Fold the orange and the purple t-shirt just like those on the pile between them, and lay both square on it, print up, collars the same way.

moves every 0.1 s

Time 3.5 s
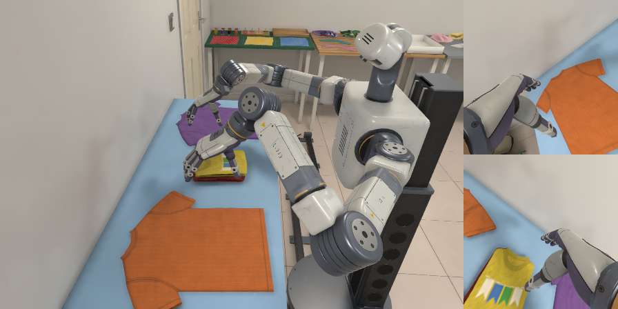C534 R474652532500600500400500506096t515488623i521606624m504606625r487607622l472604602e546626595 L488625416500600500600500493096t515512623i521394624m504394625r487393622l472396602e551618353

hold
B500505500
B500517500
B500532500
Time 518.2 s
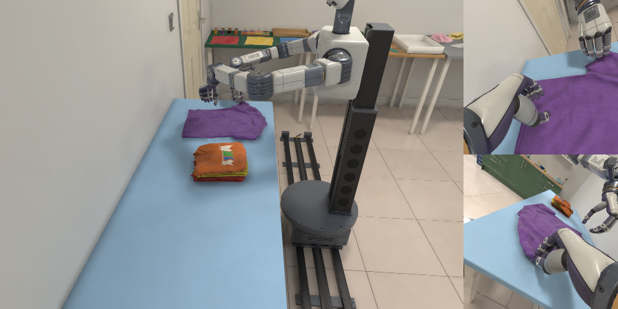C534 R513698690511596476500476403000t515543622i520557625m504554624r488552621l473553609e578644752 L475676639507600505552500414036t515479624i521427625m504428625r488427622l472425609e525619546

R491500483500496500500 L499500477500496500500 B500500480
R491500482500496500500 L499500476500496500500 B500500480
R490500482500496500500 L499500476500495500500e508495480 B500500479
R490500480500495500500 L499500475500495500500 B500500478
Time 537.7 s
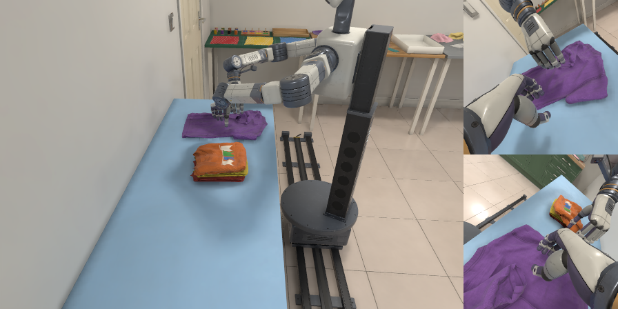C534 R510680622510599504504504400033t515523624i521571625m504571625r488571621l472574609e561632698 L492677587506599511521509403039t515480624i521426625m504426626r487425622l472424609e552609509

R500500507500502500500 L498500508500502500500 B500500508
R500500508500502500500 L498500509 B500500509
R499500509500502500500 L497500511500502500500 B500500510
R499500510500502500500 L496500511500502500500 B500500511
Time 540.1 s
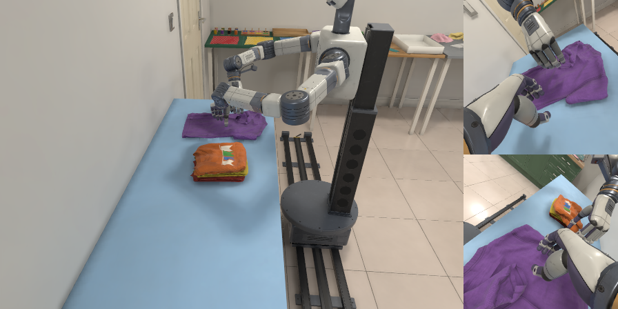C534 R510680623511599504504504400033t515523624i521571625m504571625r488571621l472574609e546633712 L492678587507599510521508403039t515480624i521426625m504426626r487425622l472424609e553623507

R499500523500505500500 L493500526500505500500 B500500524
R499500523500505500500 L493500526500505501500 B500500525
R499500522500505500500e508497522 L493500526500505501500 B500500525
R500500522500506500500 L493500526500506500500 B500500525
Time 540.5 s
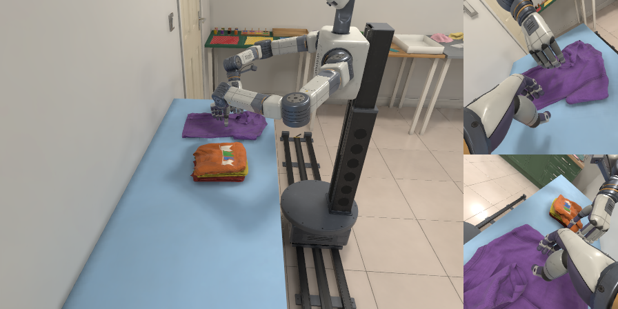C534 R510680623510599504504503400033t515523624i521571625m504571625r488571621l472574609e543633715 L492678587506599510521509403039t515480624i521426625m504426626r487425622l472424609e554626508

R500500522500506500500 L493500526500506500500 B500500525
R500500523500505500500 L493500527500505500500e481501517 B500500525
R499500523500505500500 L493500527500505500500e481499517 B500500525
R499500523500505500500 L493500526500505500500 B500500525
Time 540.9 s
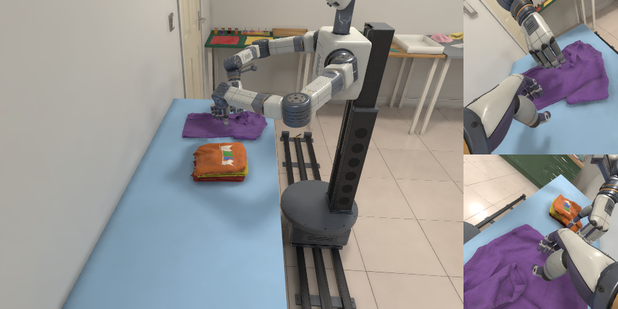C534 R510680623510599504503503400033t515523624i521571625m504571625r488571621l472574609e540632717 L491677588507599510521508402039t515480624i521426625m504426626r487425622l472424609e555627509

R500500523500505500500 L493500526500505500500 B500500525
R500500523500505500500 L493500526500505500500 B500500525
R499500522500506500500 L493499526500506500500 B500500524
R499500522500506500500 L493500526500506500500 B500500524
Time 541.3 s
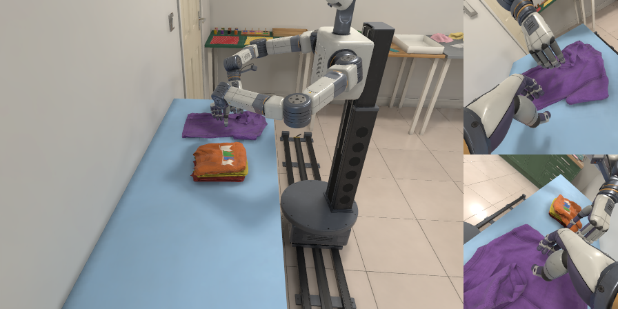C534 R509680623510599504503503400033t515523624i521571625m504571625r488571621l472574609e537632719 L491677588507599510520508402039t515480624i521426625m504426626r487425622l472424609e556628511

R500500522500505500500e509495520 L494500525500505500500 B500500524
R500500522500505499500 L494500525500505500500 B500500524
R500500521500505499500 L493500524500505500500 B500500523
R500500521500505500500 L493500524500505500500 B500500523
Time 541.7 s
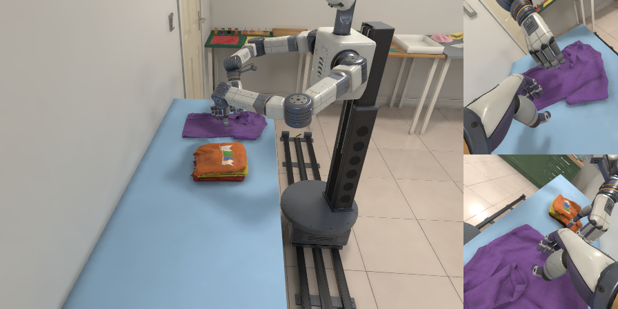C534 R510680623511599504503503400033t515523624i521571625m504571625r488571621l472574609e534631720 L491678588507599510520508402039t515480624i521426625m504426626r487425622l472424609e557629513

R500500520500504500500 L494500524500504500500 B500500522
R499500520500505500500 L494500524500505501500e486498517 B500500522
R500500519500505500500 L494500523500505501500 B500500521
R500500519500504500500 L494500521500504500500 B500500521
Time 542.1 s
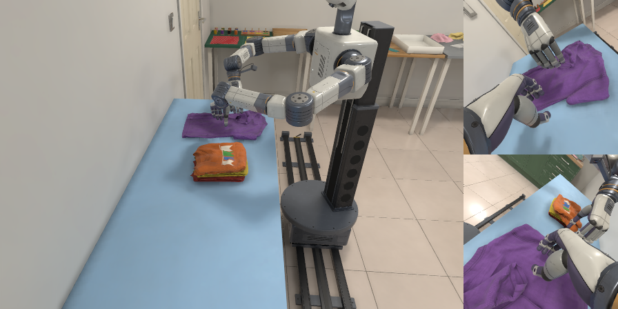C534 R509680623510599503503503400033t515523624i521571625m504571625r488571621l472574609e532630721 L491677588506599510520508402039t515480624i521426625m504426626r487425622l472424609e558629516

R500500518500504500500 L495500521501504500500 B500500520
R499500518500504500500 L495500520500504500500 B500500519
R500500517500504500500 L495500520500504500500 B500500519
R500500517500504500500 L495500520500504500500 B500500518
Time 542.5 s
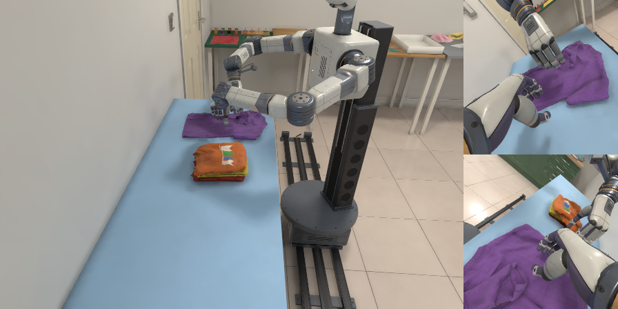C534 R510680624510599503503503400033t515523624i521571625m504571625r488571621l472574609e530630722 L491677588507599510520508402039t515480624i521426625m504426626r487425622l472424609e560630518

R500500516500504500500 L495500518500504500500 B500500517
R499500515501503500500 L495500517500504500500 B500500516
R499500514501503500500 L495500516500503500500 B500500516
R500500513500503500500 L496500516500503500500e491497512 B500500515
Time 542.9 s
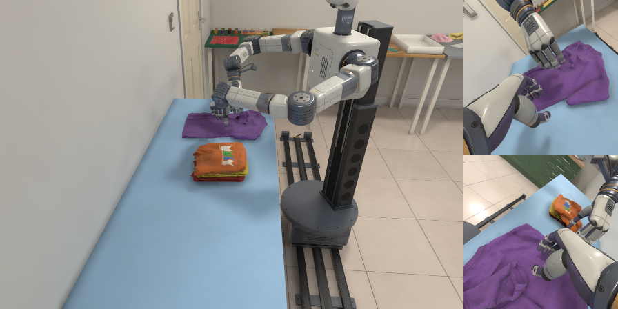C534 R509680624510599504503504400033t515523624i521571625m504571625r488571621l472574609e529629722 L491677588507599510520509402039t515480624i521426625m504426626r487425622l472424609e561630521

R500500513500503500500 L496500515500503500500 B500500514
R500500512500503500500 L496499514500503500500 B500500513
R500500511500503500500 L497500513500503500500 B500500512
R500500510500503500500 L497500511 B500500511
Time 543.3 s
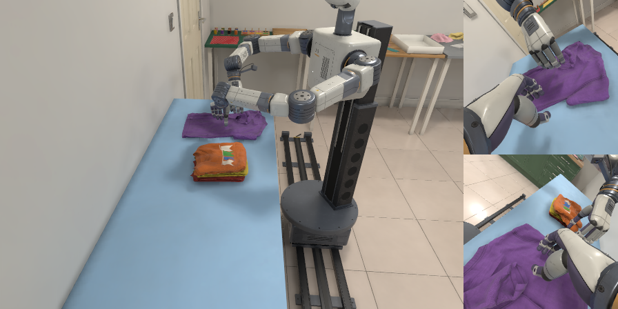C534 R510680624510599504503504400033t515523624i521571625m504571625r488571621l472574609e528629723 L491677588507599510520509402039t515480624i521426625m504426626r487425622l472424609e562630523

R499500509500502500500 L497500510500502500500 B500500510
R500500509500502500500 L497500509500502500500 B500500510
R500500508e504495507 L498500509500502500500 B500500509
R500500506500501500500 L498500508 B500500507
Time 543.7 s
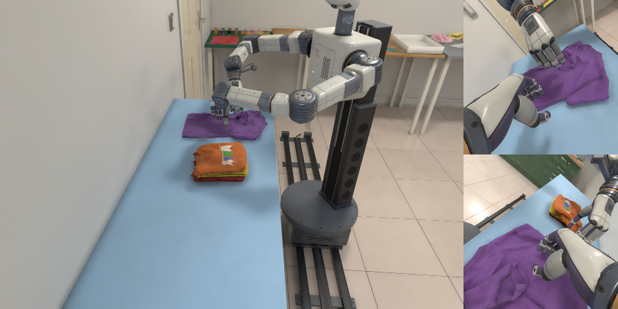C534 R510680624510599504503504400033t515523624i521571625m504571625r488571621l472574609e527627723 L491677588507599510520509402039t515480624i521426625m504426626r487425622l472424609e563630524

R500500505500501500500 L498500506500501500500 B500500505
R500500505 L498500505500501500500 B500500505
R499500504500501500500 L499500504500501500500 B500500504
R500500502 L499500503 B500500503
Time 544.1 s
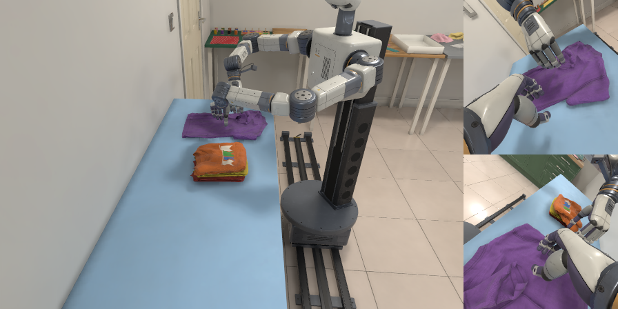C534 R510680624510599504503504400033t515523624i521571625m504571625r488571621l472574609e527627723 L491677588507599510520509402039t515480624i521426625m504426626r487425622l472424609e563630525

R500500501
R500500501 L500500501
hold
hold
hold
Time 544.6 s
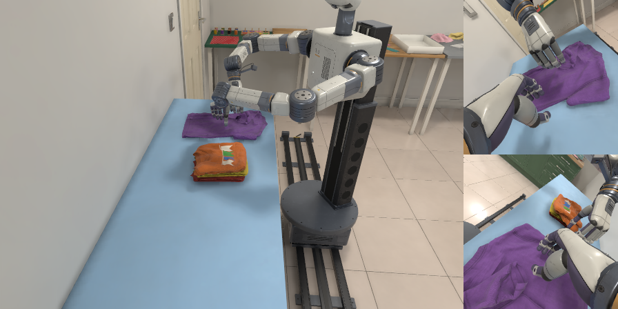C534 R510680624510599504503504400033t515523624i521571625m504571625r488571621l472574609e527627724 L491677589507599510520509402039t515480624i521426625m504426626r487425622l472424609e563630525

R495500500 L505500499
R489500501 L510500497m500501500r500501500
R481500501500501500500 L516500496500501500500
R476500500500501501500 L521500496t500499500i500501500l501501500
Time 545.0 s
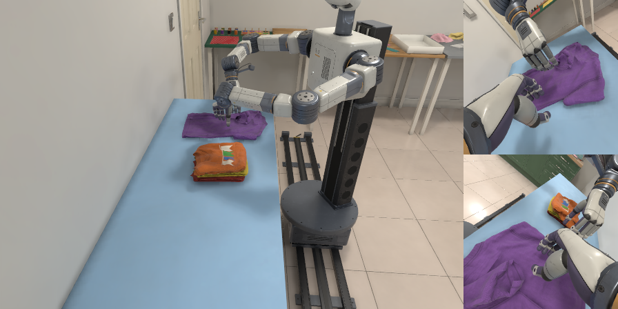C534 R505680624510599504503503400033t515523624i521571625m504571625r488571621l472574609e526627723 L495677588507599510520509402039t515480624i521426625m504426626r487426622l472424609e565630522

R468500500500502501500 L523501496500501500500r500501500
R461500500500502501500 L524501497500501500500m500501500l500501500
R457500500500502501500 L524501498500502499500
R455500498500503501500i500499500l500499500 L525501500500503499500t500499500r500501500
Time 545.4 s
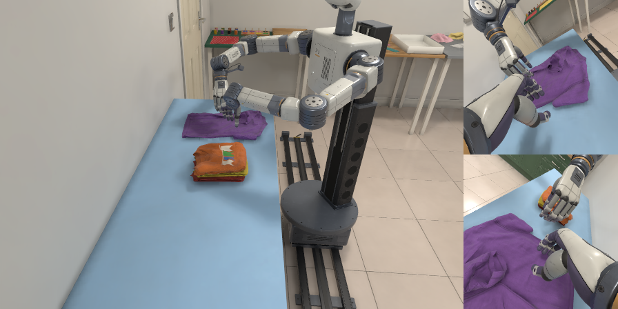C534 R490680625509600503500503400033t515523624i521571625m504571625r488571621l472574609e523628718 L505678586507599510518508402037t515479624i521427625m504427626r487426622l472425609e571631514

R451500491500504501500e485500473 L525501501500503499500i500501500e511498487
R449500483500504502500e482498465 L525501502499503498500m500501500l500501500
R449500476500503502500 L522500503499503498500
R451500472500503501500t500501500m500499500r500499500 L520501504t500499500r500501500
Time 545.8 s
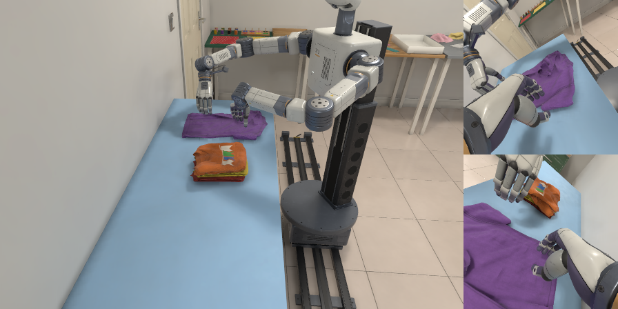C534 R472680620508600503495503400033t515523624i521570625m504571625r488571621l472573609e516628704 L514678587509599508514507401036t515479624i521428625m504428626r487427622l472425609e575631510

R457500471500503501500 L517501504500502500500
R463500471501503501500 L515501504
R469500472500503501500 L513501505
R473500473500503501500 L510500505501501499500
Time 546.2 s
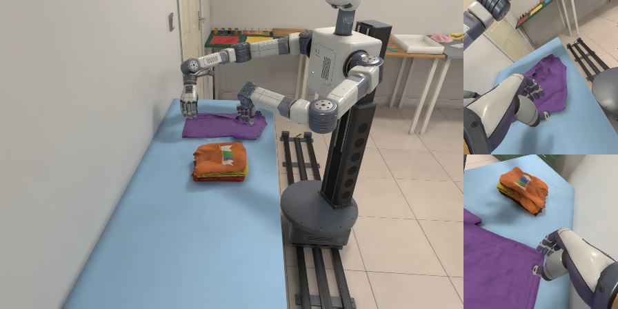C534 R454680607508600503491503400031t515524624i521570625m504570625r488571621l472573609e511628682 L521678589509599508512507401035t515478624i521428625m504428626r487428622l472426609e578631507

R478500475 L507500504
R483500478500501501500 L505500504
R489500484 L504501503
R493500488
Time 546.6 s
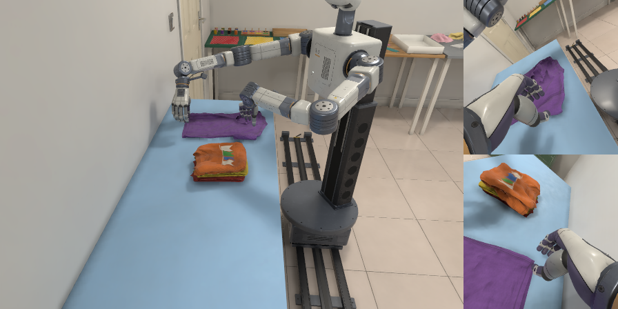C534 R446680598508600502489503401031t515524624i521570625m504570625r488570621l472573609e511627664 L524679590510599509511507401035t515478624i521428625m504428626r487428622l472426609e578632507

R497500494 L501500501
hold
hold
hold
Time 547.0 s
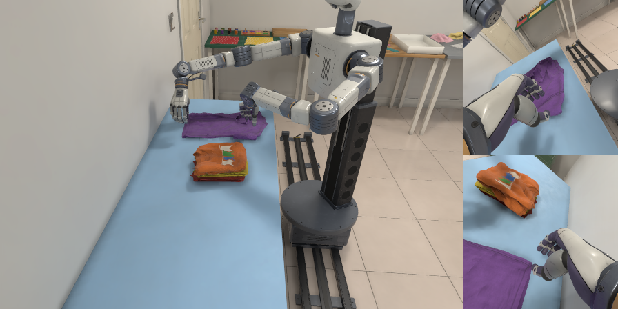C534 R446680597507600502489503401031t515524624i521570625m504570625r488570621l472573609e511626661 L524679591510599509511507401035t515478624i521428625m504428626r487428622l472426609e579632507

hold
R500503500 L500502500
R500509500e500507501 L500509500e499506500
R500518499e500516501 L500518501e499515500
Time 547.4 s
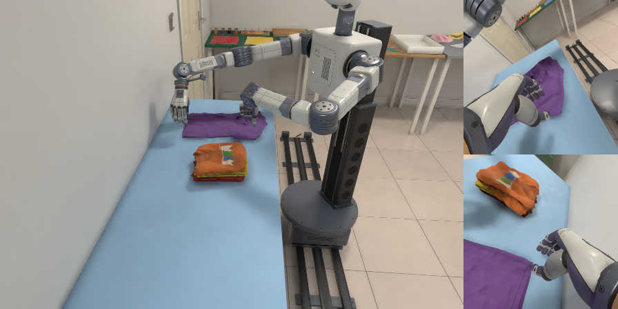C534 R446682597507600502489503401031t515524624i521570625m504570625r488570621l472573609e511627661 L524680591510599509511508401035t515478624i521428625m504428626r487428622l472426609e579633507

R499524500e500523501 L500523500e500522500
R499524500e500524500 L500524500e500524500
R500520500e500522501 L500521500e500522500
R500513500e500515501 L500514500e500515501
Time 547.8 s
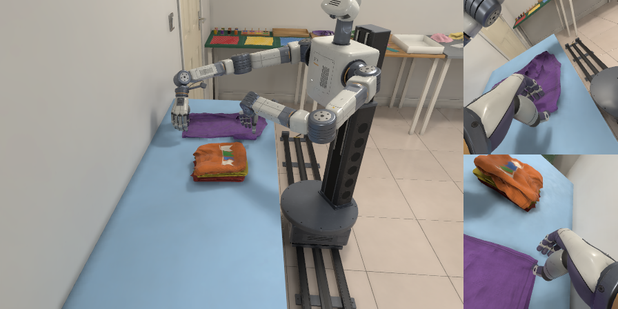C534 R445690597507600502489503401031t515524624i521570625m504570625r488570621l472573609e511637661 L524689591510599509511507401035t515478624i521428625m504428626r487428622l472426609e578642507

R500505500 L500505500
hold
hold
hold
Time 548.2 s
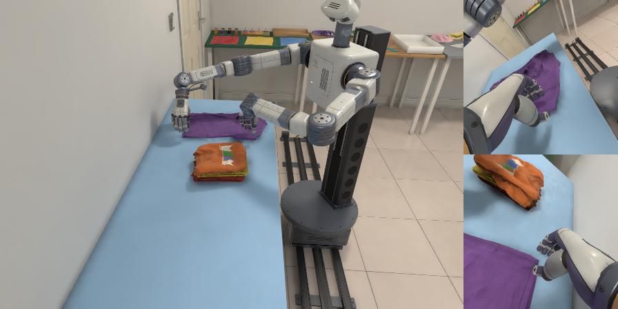C534 R446692597507600502489503401031t515524624i521570625m504570625r488570621l472573609e511638661 L524691591510599509511508401035t515478624i521428625m504428626r487428622l472426609e578644507

hold
R500504500 L499504500
R500508500 L499509500500501500500
R500512500 L499513500
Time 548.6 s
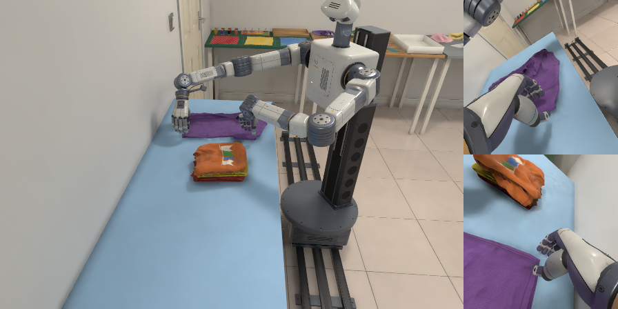C534 R446694597507600502489503401031t515524624i521570625m504570625r488570621l472573609e511639660 L524693591510599509510508401035t515478624i521428625m504428626r487428622l472426609e578645507

R500514500 L498515500500501501500
R500514500 L498515500500501501500
R500512500500501500500 L498514500499502500500
R500510500 L498511500
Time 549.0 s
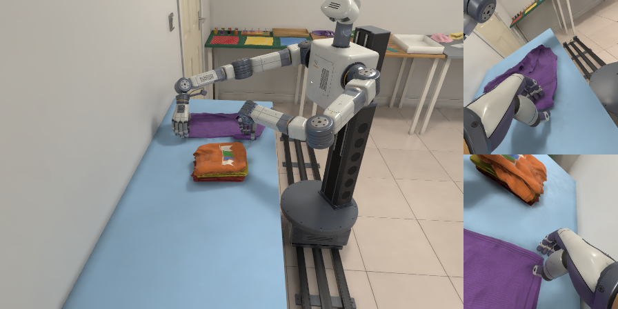C534 R446700596507600502488503401031t515524624i521570625m504570625r488570621l472573609e512641659 L523699591510599508508507401035t515478624i521428625m504428626r487428622l472426609e578648509

R500509500 L499510500500501500500
R500507500 L499508500
R500504500 L499505500
R499502500 L499503500
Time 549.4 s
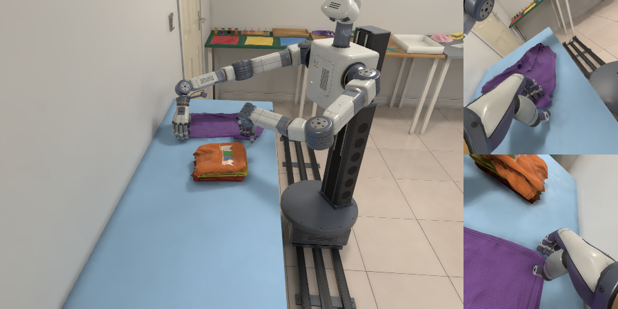C534 R446702597507600502488503401031t515524624i521570625m504570625r488570621l472573609e512642658 L523701591510599508507508401035t515478624i521428625m504429625r487428622l472426609e578649510

hold
hold
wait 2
R500502501i500499500r500496500l500495500 L500503500500500500500r500503500l500503500
R500502501501500500500t500505499i500497499m500499500r500494500l500494500 L500503501501500500500t500495499i500502500m500501500r500505500l500506500
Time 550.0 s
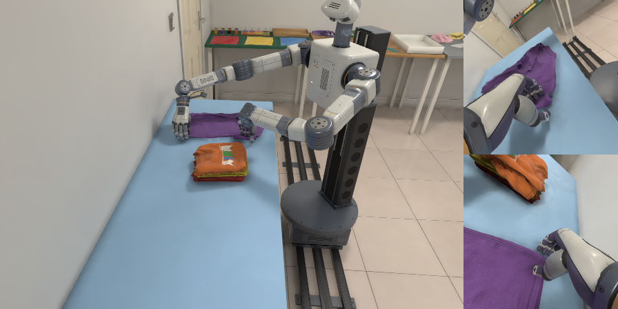C534 R446702596507600502488503401031t515524624i521570625m504570625r488570621l472572609e512642657 L523701591509599509507508401034t515478624i521428625m504429625r487429622l472427609e578650510

R500502502t501510498i500495499m500498500 L499503502t501491498i500505499m500502500r500505500
R500502503 L499502503501500500500t501491498
R500502503501500499500t501510497i500495499m500497499r500499500l501498500 L499502503501500500500t501490498i500506499m500502500r500502500l500502500
R500502503t501508498i500495499m500496499r500498500 L500502502502500500500t500491498i500505499m500502500r500502500
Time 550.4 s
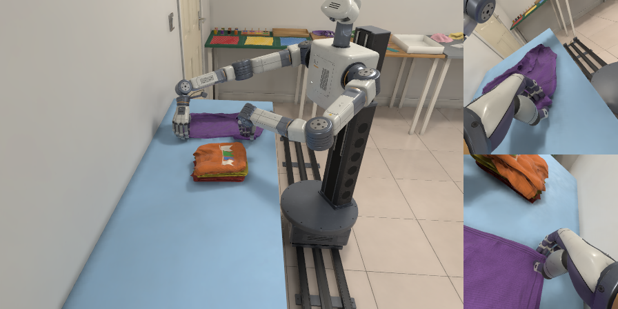C534 R446702597507600503488504401017t516534622i521565624m504568624r488565621l472567609e512642658 L523702592509599510507510401020t516468622i521434624m504433624r487434622l472432609e578651510

R500502502501500500500l500498500 L500502502i500505499m500502500r500502500l500502500
R499501503501500500500t500504500i500497500m500497500r500498500l500498500 L500502502502500499500t500495499m500502500r500502500l500503500
R499501503501500500500i500498500r500498500l500498500 L499501503502500499500i500503500r500502500
R500501502501500500500t500503500i500497500m500498501r500498500l500498500 L499501502502500500500t500497500m500501501r500502500l501503500
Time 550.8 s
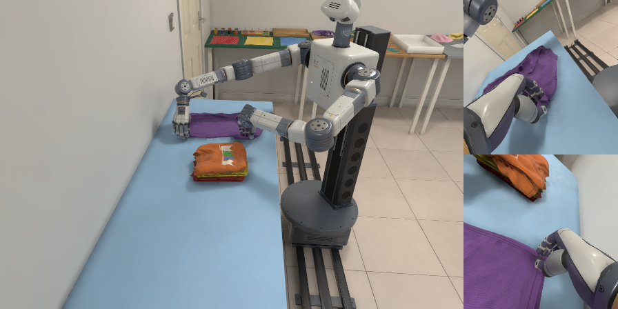C534 R446702598507600504488505401007t516540621i521560624m504564624r488562621l473564609e512642659 L522702593509599513507513401009t516461621i521438624m504437623r487437621l472435609e578652510

R500501502502500500500t500503499m500497500r500497500l500497500 L500501502502500500500i500503500m500501501r500502500
R500501503t500503499i500497499m500497500r500497500l500497500 L500501502503500500500t500497500i500503500m500502501r500502500l500502500
R500501502502500499500t500503499i500497499m500497500r500497500l500497500 Lt500497499i500503499r500502500l500502500
R500501502 Lt500496499i500504499m500502500r500502500l500503500
